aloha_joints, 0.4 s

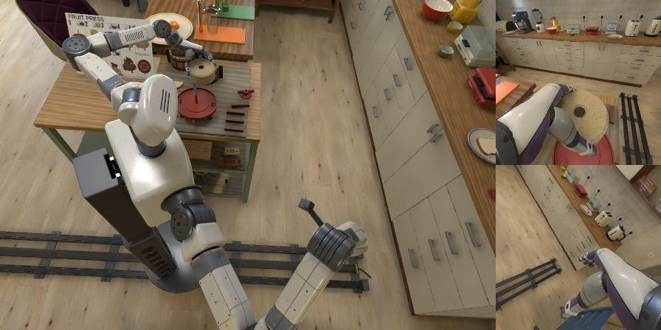R joints -45 86 94 114 94 -101 20, 375 -459 1286, 0 0 -100, 100 0 0, 96, tips 15 -12 123, 21 106 124, 4 106 125, -13 107 122, -28 104 102. L joints 77 113 -76 110 128 -51 1, 393 465 1130, 4 -55 -83, -100 -6 -1, 96, tips 15 15 122, 21 -114 121, 4 -113 124, -13 -108 121, -28 -101 104. Torso joints 752. Base. Camera 20 -504 2023, 31 42 -86, 87 -48 8
[1.335, 1.967, -1.327, 1.920, 2.242, -0.897, 0.012, 1.00, 0.015, 0.015, 0.122, 0.021, -0.114, 0.121, 0.004, -0.113, 0.124, -0.013, -0.108, 0.121, -0.028, -0.101, 0.104, -0.788, 1.502, 1.635, 1.991, 1.646, -1.757, 0.357, 1.00, 0.015, -0.012, 0.123, 0.021, 0.106, 0.124, 0.004, 0.106, 0.125, -0.013, 0.107, 0.122, -0.028, 0.104, 0.102, 0.752, 0.000, 0.000, 0.000]

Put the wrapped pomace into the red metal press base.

[1.368, 2.042, -1.391, 1.938, 2.324, -0.949, -0.134, 1.00, 0.011, -0.004, 0.124, 0.020, -0.088, 0.127, 0.005, -0.094, 0.126, -0.011, -0.099, 0.123, -0.028, -0.101, 0.104, -0.788, 1.500, 1.635, 1.990, 1.645, -1.757, 0.355, 1.00, 0.015, -0.012, 0.123, 0.021, 0.106, 0.124, 0.004, 0.106, 0.125, -0.013, 0.107, 0.122, -0.028, 0.104, 0.102, 0.752, 0.000, 0.000, 0.000]
